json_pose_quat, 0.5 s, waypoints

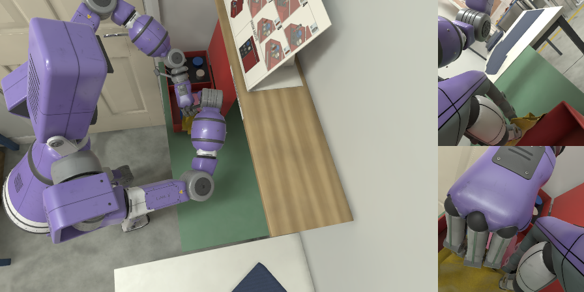R 529 71 130, 2 -18 -98, 26 95 -17, 0, tips 15 33 125, 20 49 125, 6 48 126, -12 47 121. L 466 87 131, 19 -26 -95, 26 94 -21, 0, tips 16 -39 124, 20 -54 124, 1 -50 127, -13 -47 121. Base. Camera 259 -389 1113, 24 28 -93, 89 -43 11
{"right": {"position": [0.529, 0.071, 0.130], "rotation": [0.021, 0.131, 0.987, -0.089], "gripper": 0.000, "thumb": [0.015, 0.033, 0.125], "index": [0.020, 0.049, 0.125], "middle": [0.006, 0.048, 0.126], "ring": [-0.012, 0.047, 0.121]}, "left": {"position": [0.466, 0.087, 0.131], "rotation": [0.111, 0.119, 0.979, -0.119], "gripper": 0.000, "thumb": [0.016, -0.039, 0.124], "index": [0.020, -0.054, 0.124], "middle": [0.001, -0.050, 0.127], "ring": [-0.013, -0.047, 0.121]}, "base": [0.000, 0.000, 0.000]}

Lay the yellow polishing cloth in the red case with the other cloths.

{"right": {"position": [0.543, 0.120, 0.106], "rotation": [0.023, 0.131, 0.987, -0.089], "thumb": [0.018, 0.066, 0.111], "index": [0.019, 0.030, 0.117], "middle": [0.005, 0.039, 0.120]}, "left": {"position": [0.481, 0.138, 0.106], "rotation": [0.111, 0.118, 0.980, -0.119], "thumb": [0.019, -0.067, 0.111], "index": [0.020, -0.042, 0.119], "middle": [0.005, -0.039, 0.121]}}
